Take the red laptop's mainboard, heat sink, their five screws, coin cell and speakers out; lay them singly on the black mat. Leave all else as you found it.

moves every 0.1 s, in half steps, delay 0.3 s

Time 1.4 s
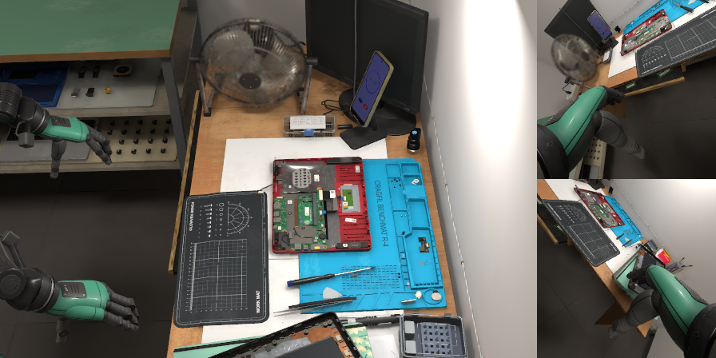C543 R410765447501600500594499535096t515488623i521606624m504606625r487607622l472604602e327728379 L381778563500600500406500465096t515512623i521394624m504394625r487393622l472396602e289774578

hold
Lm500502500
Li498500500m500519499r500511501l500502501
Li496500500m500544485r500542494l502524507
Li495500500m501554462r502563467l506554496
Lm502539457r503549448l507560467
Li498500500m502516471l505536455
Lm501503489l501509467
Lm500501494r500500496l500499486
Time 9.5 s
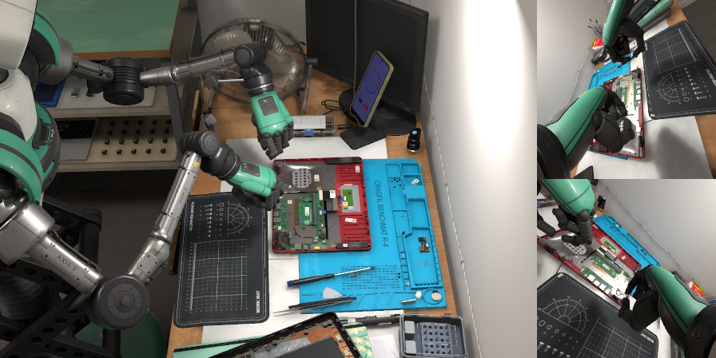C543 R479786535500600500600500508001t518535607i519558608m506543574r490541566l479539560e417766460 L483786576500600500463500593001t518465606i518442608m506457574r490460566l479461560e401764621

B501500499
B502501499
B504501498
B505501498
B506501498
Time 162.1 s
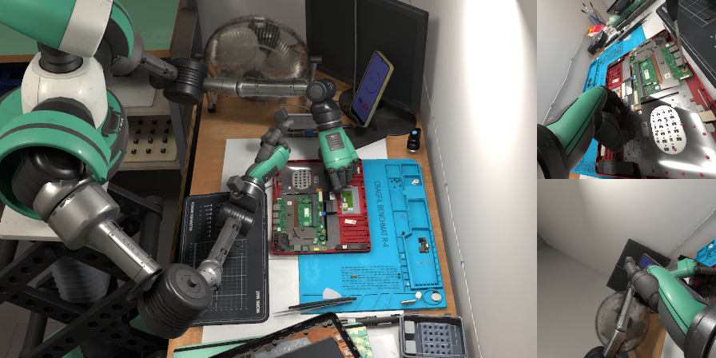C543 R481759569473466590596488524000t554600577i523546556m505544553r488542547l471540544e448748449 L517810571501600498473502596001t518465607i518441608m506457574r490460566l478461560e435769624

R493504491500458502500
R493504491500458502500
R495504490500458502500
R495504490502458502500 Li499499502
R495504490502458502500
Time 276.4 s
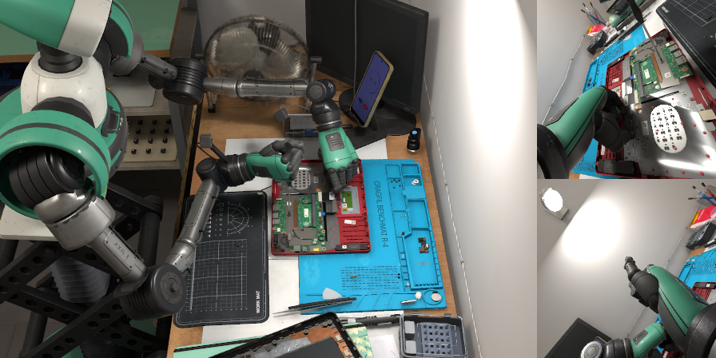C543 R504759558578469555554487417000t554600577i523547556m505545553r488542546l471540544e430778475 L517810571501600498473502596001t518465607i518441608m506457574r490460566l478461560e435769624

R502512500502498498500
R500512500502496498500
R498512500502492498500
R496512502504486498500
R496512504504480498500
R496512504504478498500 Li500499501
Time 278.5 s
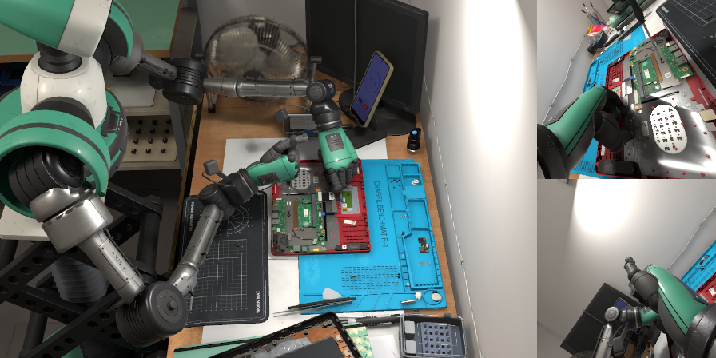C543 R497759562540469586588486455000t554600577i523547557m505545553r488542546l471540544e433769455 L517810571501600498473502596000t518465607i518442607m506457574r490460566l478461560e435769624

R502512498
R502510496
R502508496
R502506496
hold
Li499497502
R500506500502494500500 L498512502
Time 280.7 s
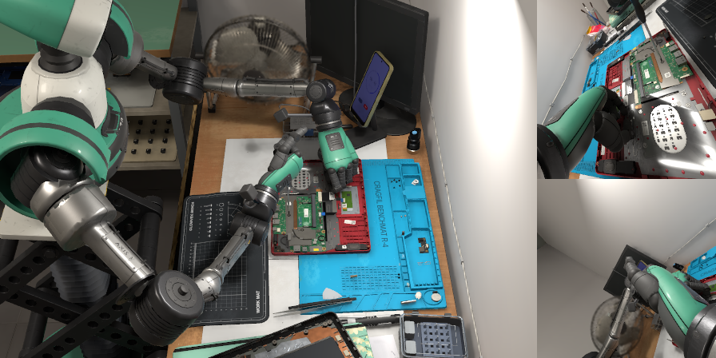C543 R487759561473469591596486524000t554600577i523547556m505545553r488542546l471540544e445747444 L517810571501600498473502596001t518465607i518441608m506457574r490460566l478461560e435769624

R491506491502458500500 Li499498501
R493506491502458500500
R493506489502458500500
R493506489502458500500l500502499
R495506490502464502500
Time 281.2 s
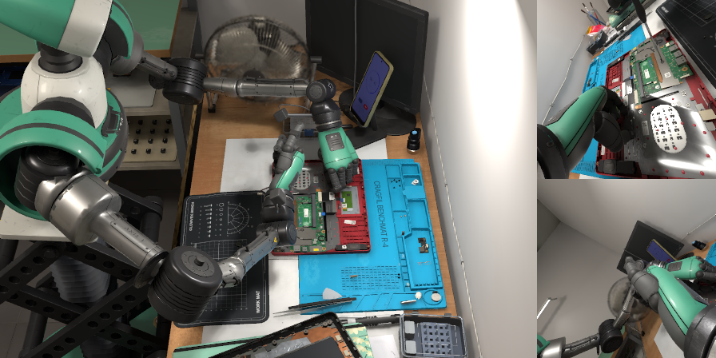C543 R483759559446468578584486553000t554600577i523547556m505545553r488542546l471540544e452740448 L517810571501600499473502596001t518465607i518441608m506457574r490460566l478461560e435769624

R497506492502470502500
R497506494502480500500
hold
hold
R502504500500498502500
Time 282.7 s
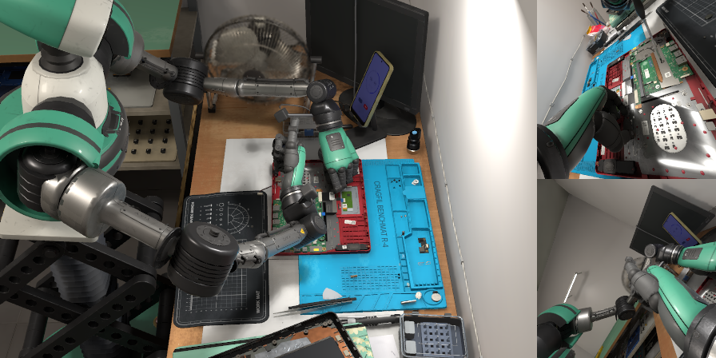C543 R481757556427467560566486573000t554600577i523546556m505544553r488542546l471540543e456736453 L517810571501600498473502596001t518465607i518441608m506457574r490460566l478461560e435769624

R521498512502584502500i500501499r500501501e426580467
R523498512502586500500i500501499l500501501e419598490
R523498506502586500500i500502498m500502499r500502498l500501499e417606514
R524500504502586502500m500503499l500502497e426604540 Li499499502
R528500499502588502500r500502498e440596562
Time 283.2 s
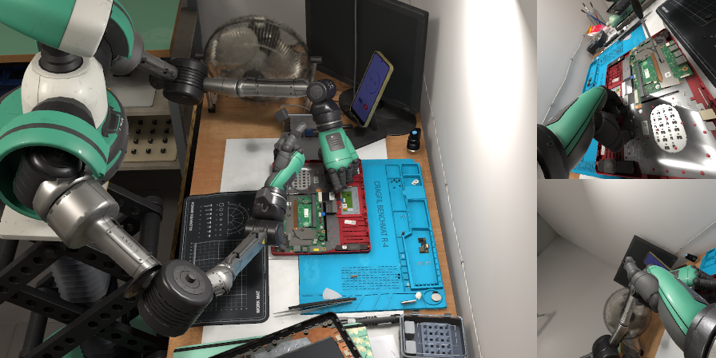C543 R487756560475465590597485521000t554600577i523546556m505544553r488542548l471540545e441753444 L517810571501600498473502596001t518465607i518441608m506457574r490460566l478461560e435769624

R530502497500590502500e452588585
R529502493500590504500e460576602
R527502491500590504500e468564618
R525500487500590502500e475550629 Li499498502
R522502484500588502500e483536634
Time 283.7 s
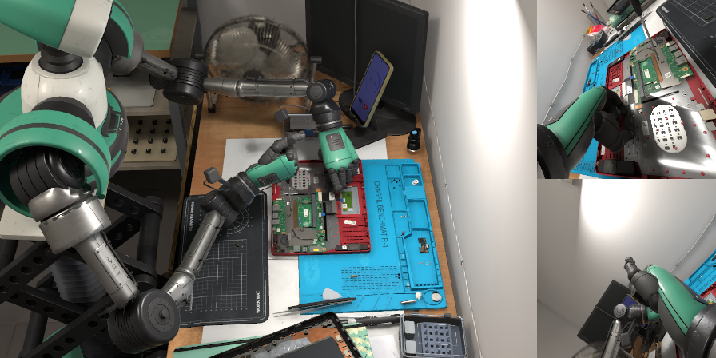C543 R495756561536465586589484456000t554600577i523546556m505544553r488542546l471541543e428771454 L517810571501600498473502596001t518465607i518442608m506457574r490460566l478461560e435769624

R518502480502588502500e491518636
R516502478502586502500e503500632
R510500481502576502500e523482610
R507500485500564502500e540470582
R505498487500546500500e544470554
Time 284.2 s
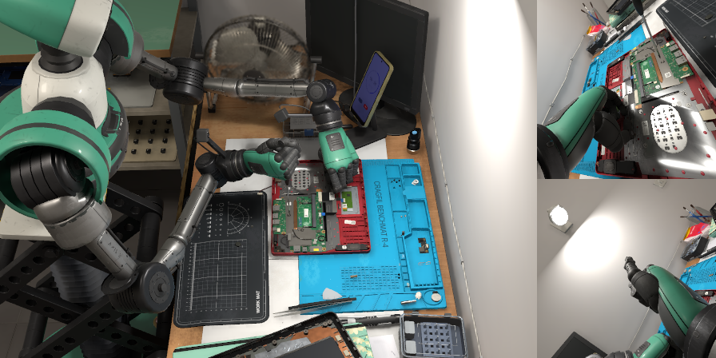C543 R503757554588466532528485405000t554600577i523546556m505544553r488542546l471541543e423782491 L517810571501600498473502596001t518465607i518442608m506457574r490460566l478461560e435768624

R503498492500530500500e535474531 Li499498501
R502500498502510500500e525486508
R500502502502496500500m500502499
R500506504500486500500e510500479
R500504504500486502500
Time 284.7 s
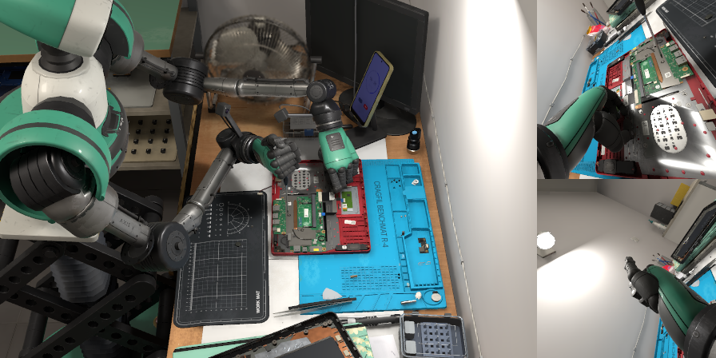C543 R504757549594466492486485402000t554600577i523546556m505544553r488542546l471541543e431776503 L517810571501600498473502596001t518465607i518441608m506457574r490460566l478461560e435768624

R500502504500490500500
R500502502
hold
hold
R502502500500498500500e511496493
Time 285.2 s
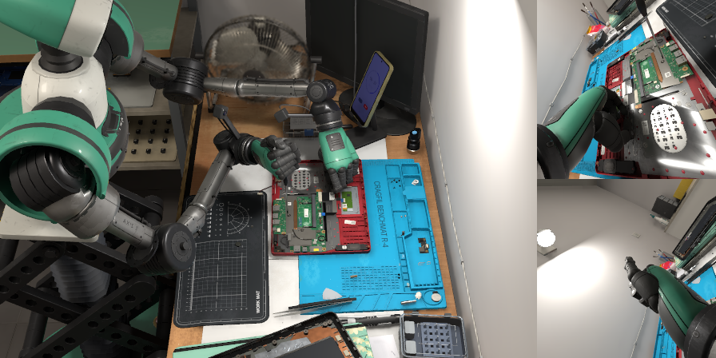C543 R504758550594466500494486401000t554600577i523546556m505544553r488542546l471541543e432776499 L517810571501600499473502596001t518465607i518441608m506457574r490460566l478461560e435768624

R504506500500494500500e515494486
R504506500500492500500e505500487
R502504502500492500500e491506491
R500504502500494502500e485510495 Li499499502
R500506502500494500500i500501500m500501500r500501502l500500502e486510497
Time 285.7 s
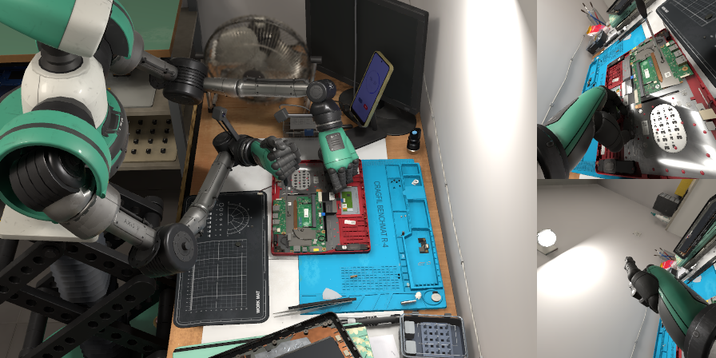C543 R504758550594465502497485401000t554600577i523546556m505544553r488542546l471541543e434776498 L517810571501600498473502596001t518465607i518441608m506457574r490460566l478461560e435769624

R500506502500496500500e486510497
R500506500500496500500i500501499r500501501e486508499
R502506500i500501499l500501501e490506499
R502506500i500502498m500503499r500502497l499502497
hold
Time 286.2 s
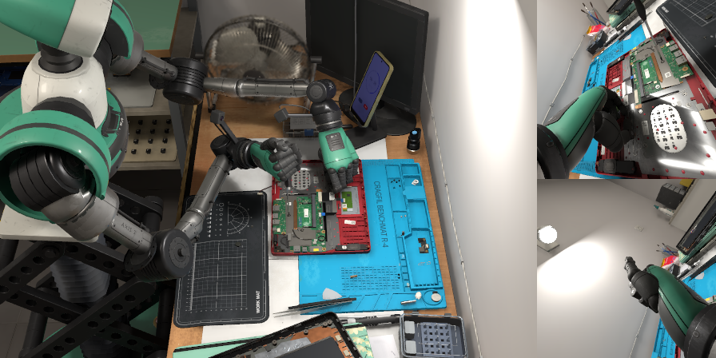C543 R504759551594466507502485401000t554600577i523546556m505544553r488542548l471540545e431778496 L517810571501600498473502596001t518465607i518441608m506457574r490460566l478461560e435769624

hold
R502500500
R502494498l500501499
R502492498500508498500
R502494496500514500500m500502499e514488519
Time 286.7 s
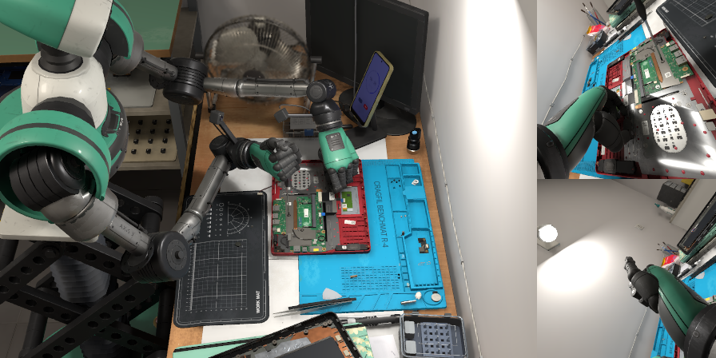C543 R504759551594466508503485401000t554600577i523546556m505544553r488542546l471541544e430778496 L517810571501600498473502596001t518465607i518441608m506457574r490460566l478461560e435769624

R502498498500518500500
R502500498500514500500e518486516 Li500498502
R502500500500506500500i501502499
R502500500500496500500e515494490
R502502502500492500500e509496485 Li499498502
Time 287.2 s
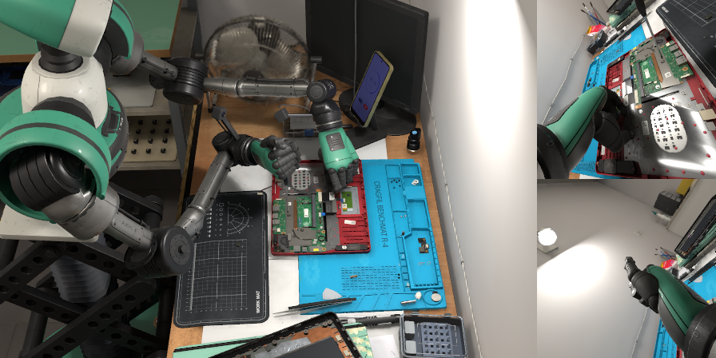C543 R504757550594466501496485401000t554600577i522546556m505544553r488542546l471541543e432777499 L517810571501600499473502596001t518465607i518441608m506457574r490460566l478461560e435768624

R502504502500492500500
R500504504500492500500
R500506502500492500500e489510493
R500504502500494500500e483512496 Li499498501
R500504502500494500500e484512498
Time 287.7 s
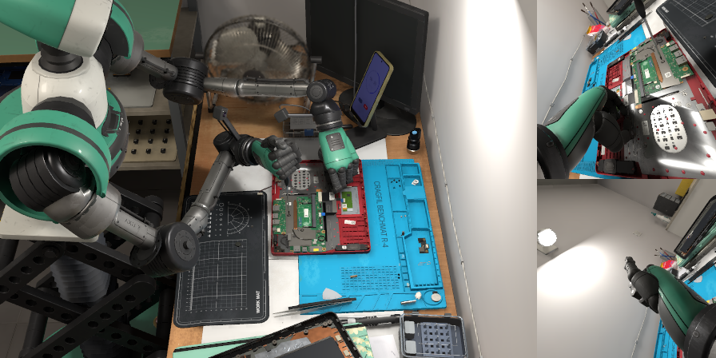C543 R505758551594465502497485401000t554600577i523546556m505544553r488542546l471541543e434775498 L517810571501600499473502596001t518465607i518441608m506457574r490460566l478461560e435768624

R500504502e486508497
R502504500500496500500e486508497
Ri500501500m500501500r500501502l500500502
Ri500501499 Li499498502
R500504500500500500500
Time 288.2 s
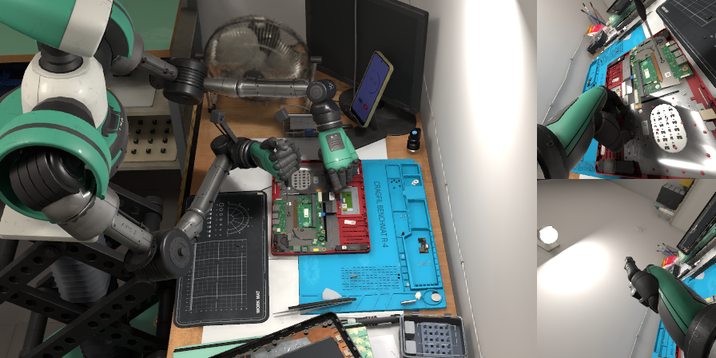C543 R504758551594466507502485401000t554600577i523546556m505544553r488542546l471541543e430778496 L517810571501600499473502596001t518465607i518441608m506457574r490460566l478461560e435769624

Ri500501499l500501501
Ri500502499m500503499r499502497l499502497
R504504500
hold
R502504502500492500500l500501499
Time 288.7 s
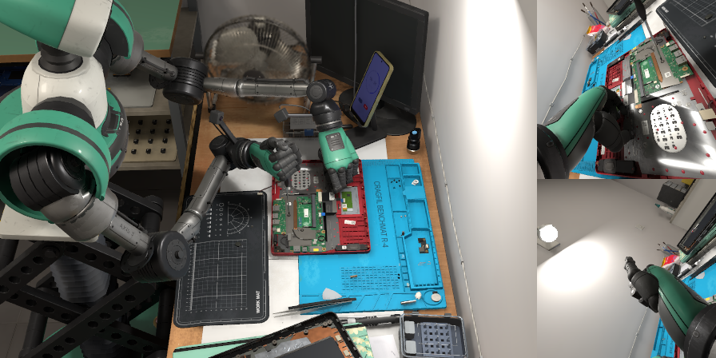C543 R504759552594466508503485401000t554600577i523546556m505544553r488542548l471540545e430778496 L517810571501600498473502596001t518465607i518441608m506457574r490460566l478461560e435769624

R501504506500482500500
R497504508502472498500 Li499499502
R495504511502464498500
R493504511500460498500
R491504511500458500500
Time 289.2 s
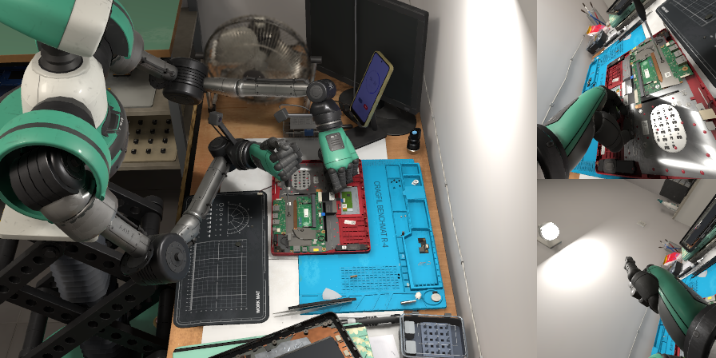C543 R504759553593466516511485402000t554600577i523546556m505545553r487542546l471541544e429779492 L517810571501600498473502596001t518465607i518441608m506457574r490460566l478461560e435769624

R491504509500458500500
R491504509500458498500
R491504509502458498500
R489506509502458500500
R489506507500458500500
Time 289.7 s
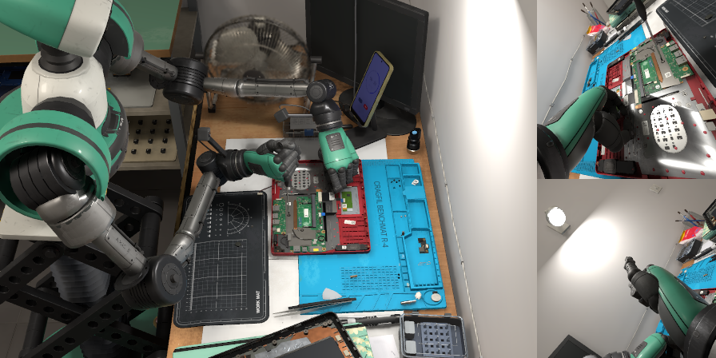C543 R502759556582466546544485411000t554600577i523546556m505545553r487542546l471541544e429779477 L517810571501600498473502596001t518465607i518441608m506457574r490460566l478461560e435769624

R488504505500458500500
R488504505500458500500
R486504505502458498500
R486506503502458498500
R486506501500458500500
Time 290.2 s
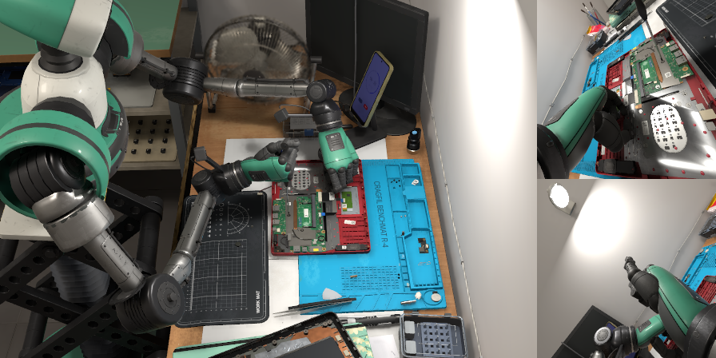C543 R498759559561466572572485432000t554600577i523546556m505545553r487542546l471541544e430774462 L517810571501600498473502596001t518465607i518442608m506457574r490460566l478461560e435769624

R486506501500458500500 Li500498502
R488504501502458500500
R488506499502458502500
R488506497500460502500 Li499498501
R490504497500466502500
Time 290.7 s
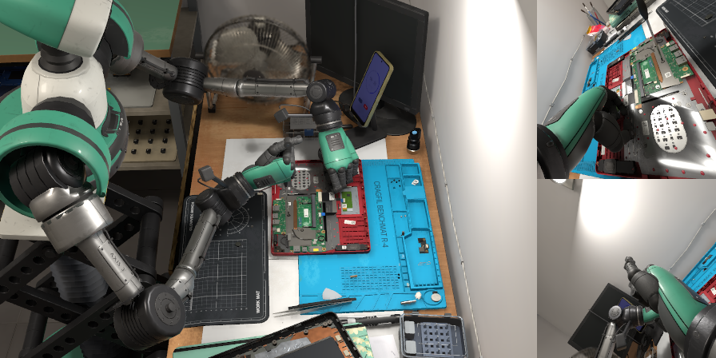C543 R494759561534466587590484459000t554600577i523546556m505545553r487542546l471541544e432768453 L517810571501600499473502596001t518465607i518441608m506457574r490460566l478461560e435769624

R494504499500474500500
hold
Li499498502
R502504498502498502500
hold
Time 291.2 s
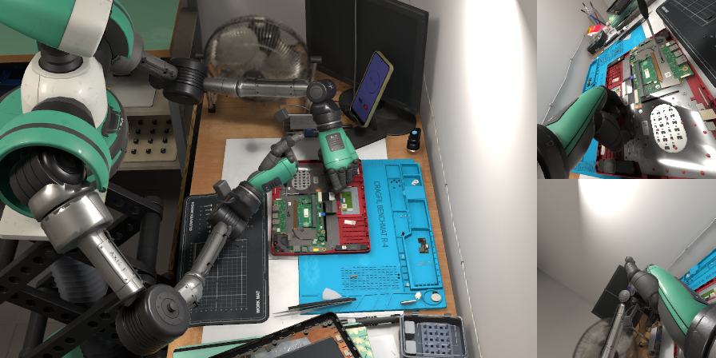C543 R490758561506466594598484488000t554600577i523546556m505545553r487542546l471541543e436760446 L517810571501600499473502596001t518465607i518441608m506457574r490460566l478461560e435769624

hold
hold
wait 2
R500504498500492502500
R496504498500484502500
R494504497502472502500
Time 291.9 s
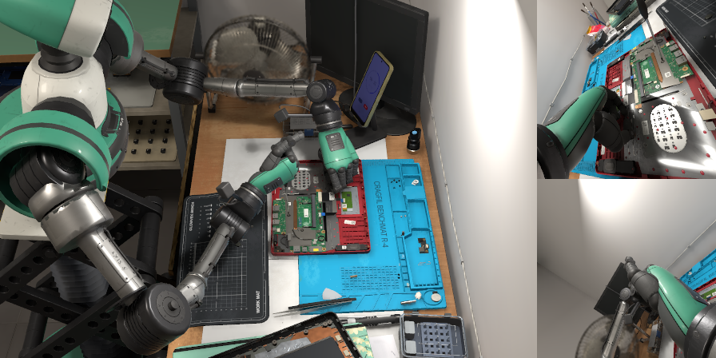C543 R490758561504466594598484490000t554600577i523546556m505545553r487542546l471541543e436759445 L517810571501600499473502596001t518465607i518441608m506457574r490460566l478461560e435769624

R491504495502464502500
R491504493500460500500
R489506493500460500500
R491504491500458502500
R491504491500458502500
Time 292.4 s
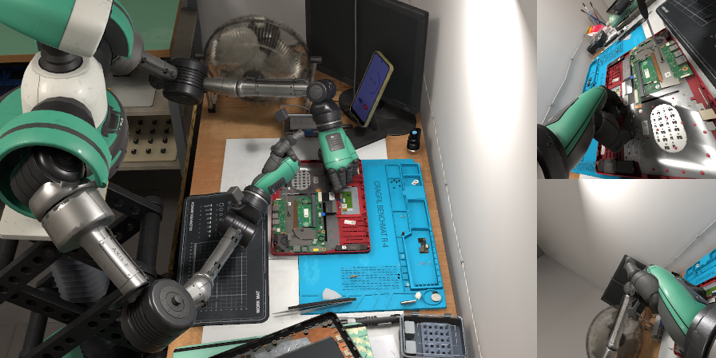C543 R487758560484466593598484511000t554600577i523546556m505545553r487542546l471541543e441752443 L517810571501600499473502596001t518465607i518441608m506457574r490460566l478461560e435769624

R493504491500458502500
R493504491500458502500
R495504488500458502500
R493504489502458500500
R495504488502458500500
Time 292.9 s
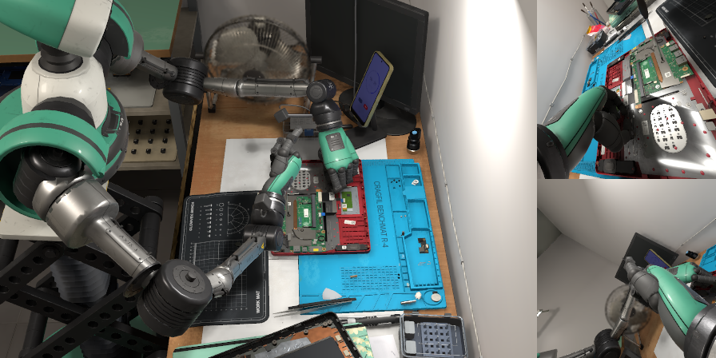C543 R483758558456466583590484541000t554600577i523546556m505545553r487542546l471541543e448744444 L517810571501600499473502596001t518465607i518441608m506457574r490460566l478461560e435769624

R497504488500458502500
R497504486500458502500
R497504486500458502500
R499504486500458502500
R499504486500458502500
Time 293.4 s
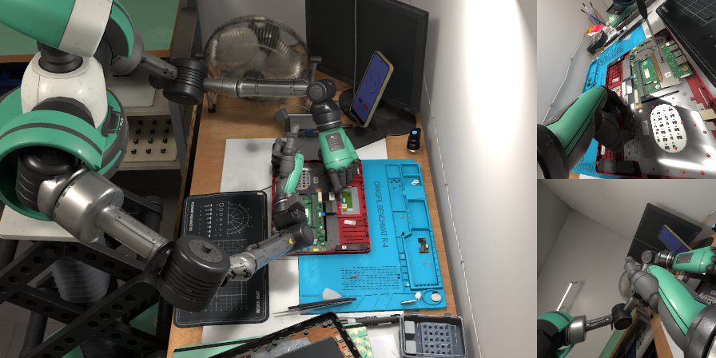C543 R480758554428466560567484572000t554600577i523546556m505545553r487542546l471541543e457737454 L517810571501600499473502596001t518465607i518441608m506457574r490460566l478461560e435769624

R501504486500458502500 Li499498502
R501504488502458502500
R503502490500464502500
R501504492500474502500
R501504494500486502500
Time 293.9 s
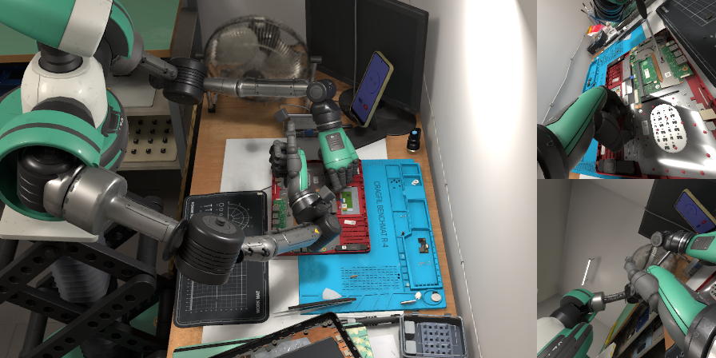C543 R479758549411466531538484591000t554600577i523546556m505545553r487542546l471541544e462737466 L517810571501600499473502596001t518465607i518441608m506457574r490460566l478461560e435769624

hold
hold
hold
hold
R502494500
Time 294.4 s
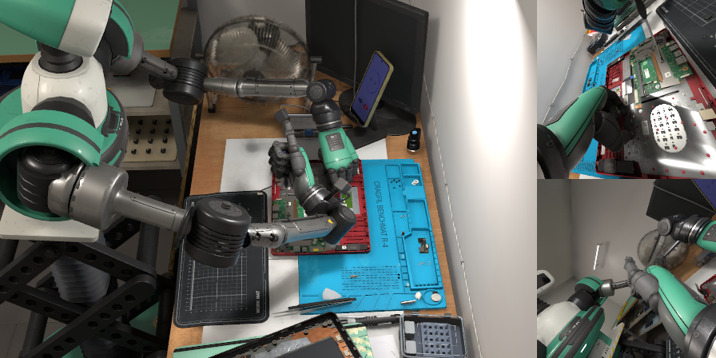C543 R479758547407467517523484596000t554600577i523546556m505545553r487542546l471540544e463737472 L517810571501600499473502596001t518465607i518441608m506457574r490460566l478461560e435769624

R502488502
R502488504500508502500
R503496508500520502500m500502499
R503500512500536502500
R506500518500552502500
R508500521498568502500i500501500m500501500r500501502l500500502
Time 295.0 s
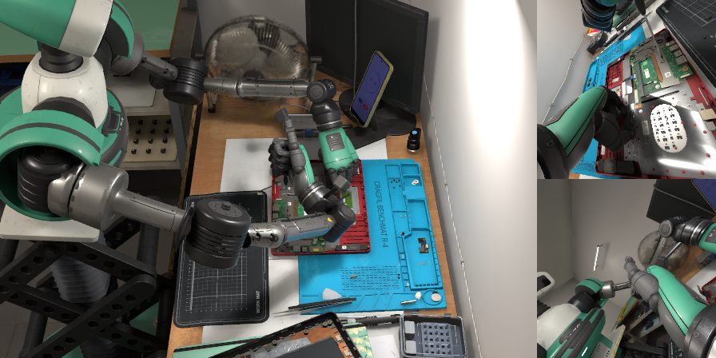C543 R479756548408466520527485595000t554600577i523546556m505545553r487542546l471540543e463736470 L517810571501600498473502596001t518465607i518441608m506457574r490460566l478461560e435769624

R513498525498582502500
R517498524498588502500i500501499r500501501e440528418
R518498522498590502500i500501499r500501500l500501501e433548434
R522500520498590502500i500502498m500502499r500502498l500501499e425570455
R522502516498588502500l500502497e419592478
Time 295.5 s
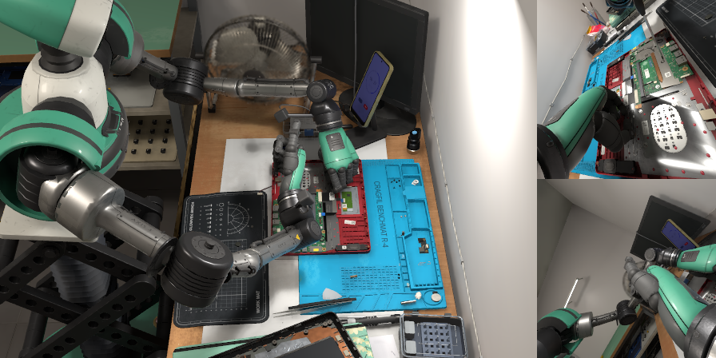C543 R482756556438464569577485562000t554600577i523546557m505544554r487542548l471540545e453739449 L517810571501600498473502596001t518465607i518441608m506457574r490460566l478461560e435768624

R523498512500586502500r500502498e416604504
R525498510500586502500m500503499e421608530
R529500505500588502500e431604555
R530502499500590502500e444594580
R532502495500592504500e454586601
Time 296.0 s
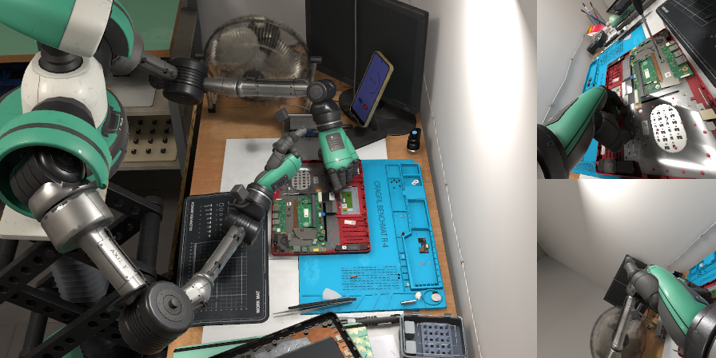C543 R490756560502464593599485492000t554600577i523546556m505544553r488542547l471541543e434761445 L517810571501600499473502596001t518465607i518441608m506457574r490460566l478461560e435768624

R531502491500594504500e462572620
R527504487500594504500e469560634
R524502483500594502500e480542643
R520502482500594502500e490524644 Li500499502
R518502478502592502500e502504640
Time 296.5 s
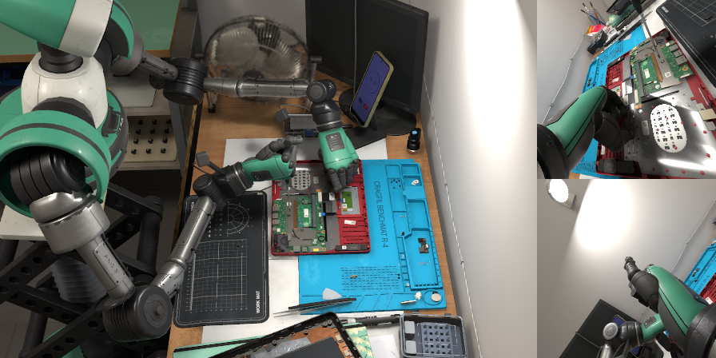C543 R500756558567465565565486425000t554600577i523546556m505545553r488542547l471541543e423780469 L517810571501600499473502596001t518465607i518441608m506457574r490460566l478461560e435768624

R512502479502582502500e520484619
R508502481500570502500e539470591
R505500487500552502500e544468560 Li499498502
R501500492500534502500e538472538
Re525484512
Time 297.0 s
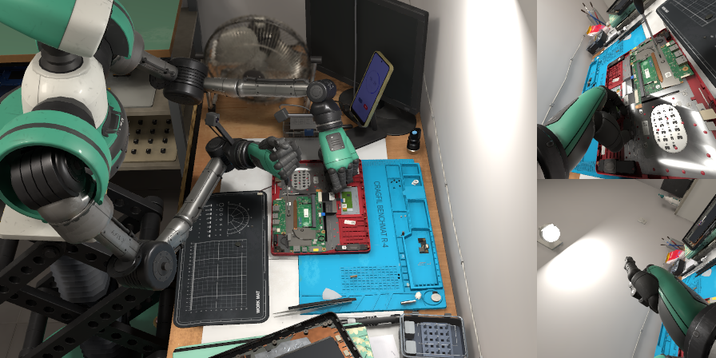C543 R504756550594465505500486401000t554600577i523546556m505545553r488542547l471541543e425780499 L517810571501600499473502596001t518465607i518441608m506457574r490460566l478461560e435768624

R500502502502498500500
R500504504502488500500m500502499e512500481
R501504506500486500500l500501499
R502502504498490500500
R502502502
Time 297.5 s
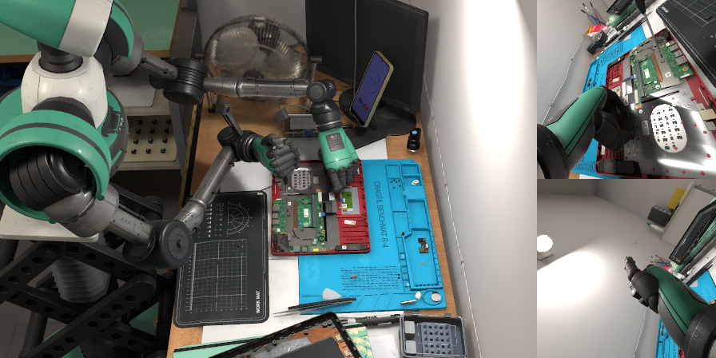C543 R504757549594465494489487401000t554600577i523546556m505545553r488542547l471541543e431777502 L517810571501600498473502596001t518465607i518441608m506457574r490460566l478461560e435769624

hold
hold
R502504500500496500500e509496491
R502506500500494500500e513494485
R504506500500492500500e509496485
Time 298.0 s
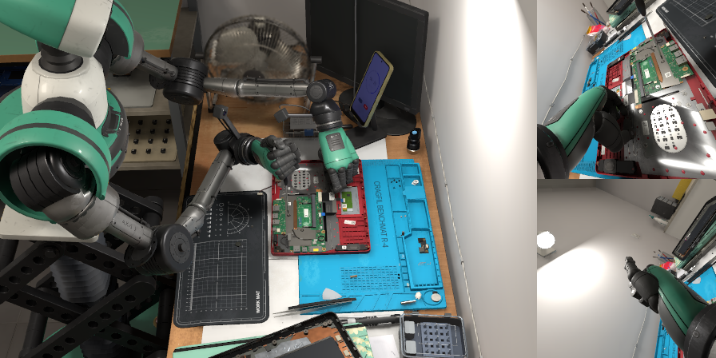C543 R504757550594465498493486401000t554600577i523546556m505545553r488542547l471541543e431777500 L517810571501600499473502596001t518465607i518441608m506457574r490460566l478461560e435769624

R502504502500492502500
R500504502500494502500
R500504502500496500500e490508497
R502504502500496500500e486510499
R502504502500496500500e484510500
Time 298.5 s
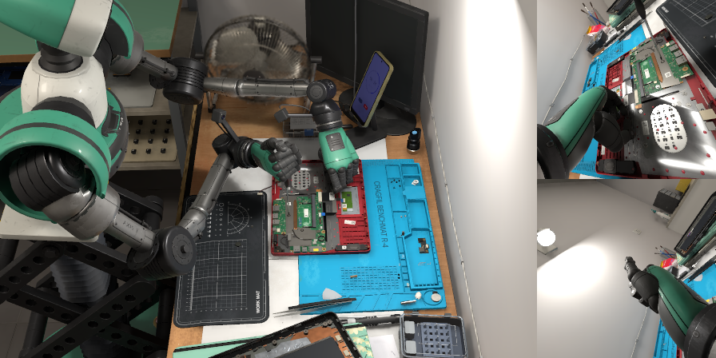C543 R504758550594466504499486401000t554600577i523546556m505545553r488542547l471541543e433777496 L517810571501600499473502596001t518465607i518441608m506457574r490460566l478461560e435768624

R500504500500496500500i500501500m500501500r500501502l500500502
R500504500i500501499r500501501
hold
Rr500501500l500501501
Ri501502498m500503498r500502498l499502497 Li500498501
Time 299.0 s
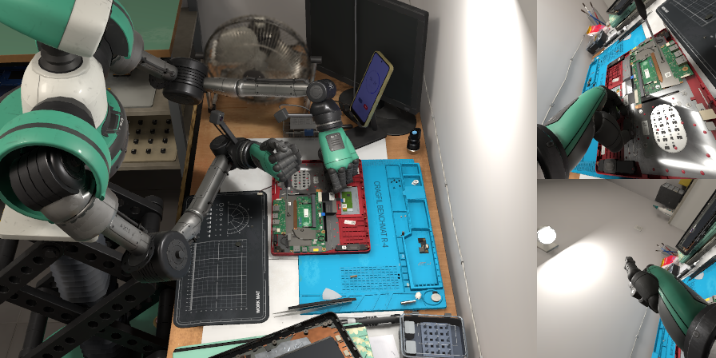C543 R504758550594466507502486401000t554600577i523546557m505544553r488542548l471540545e430778496 L517810571501600499473502596001t518465607i518441608m506457574r490460566l478461560e435769624

R502498500
R504494498500502498500
R504492498500508498500i500502499 Li499498502
R504494498500514498500m500502500l500501499e516488519
R502496498502518500500
R502500496500516500500e518486516
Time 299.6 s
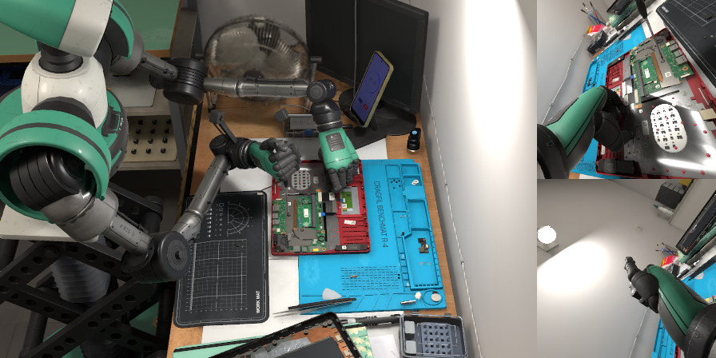C543 R504758550594466506501486401000t554600577i523546556m505544553r488542547l471541543e430778497 L517810571501600498473502596001t518465607i518441608m506457574r490460566l478461560e435769624

R502502500500506500500
R502502502500496500500e515492488
R502502502500492502500
R502502502500492502500
R500504502500492500500
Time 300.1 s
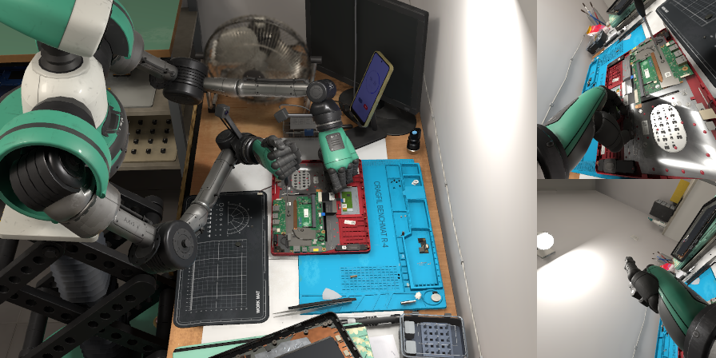C543 R505757549594465496491486401000t554600577i523546556m505544553r488542547l471541543e433776500 L517810571501600498473502596001t518465607i518441608m506457574r490460566l478461560e435769624

R500504502500492500500
R500504502500492500500
R500504502500494500500e490508497
R502504502500496500500e484510500
R502504502500496500500e484510500 Li499499502
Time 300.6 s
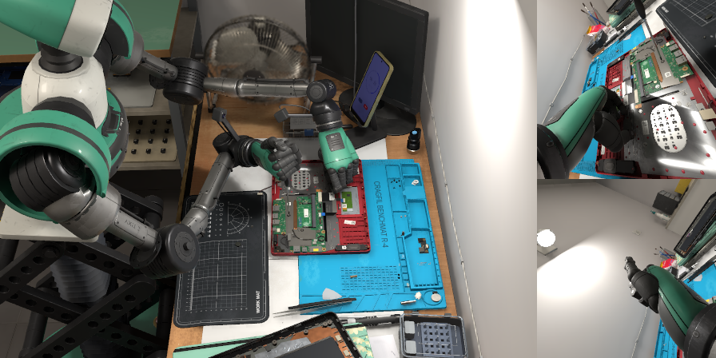C543 R505758550594465503499487401000t554600577i523546556m505544553r488542547l471541543e434776496 L517810571501600498473502596001t518465607i518441608m506457574r490460566l478461560e435769624

Ri500501499m500501500r500501502l500500502
Rr500501501
hold
Rr500501500
Ri500502499m500503498r500502498l500502497
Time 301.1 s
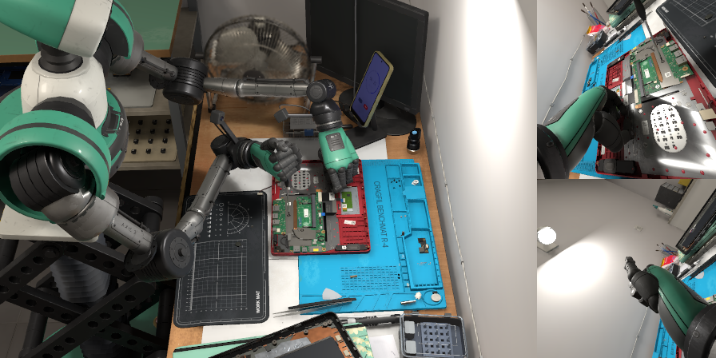C543 R504758551594465507502487401000t554600577i523546556m505544553r488542548l471540545e432777496 L517810571501600499473502596001t518465607i518441608m506457574r490460566l478461560e435769624

hold
R504504500500498498500
R502504504500492498500
R501502506500484500500 Li499498502
R499502508500472500500
